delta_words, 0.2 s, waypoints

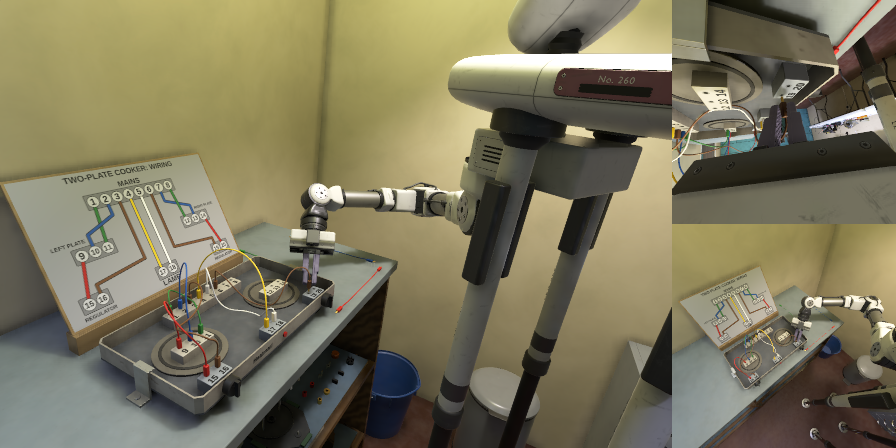R -23 458 825, 2 71 -70, 100 1 4, 10. Base. Camera 539, 3 35 94, 100 -9 0

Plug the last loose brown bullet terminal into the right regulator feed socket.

R left 1 tipnear 1 close 10 B500500500
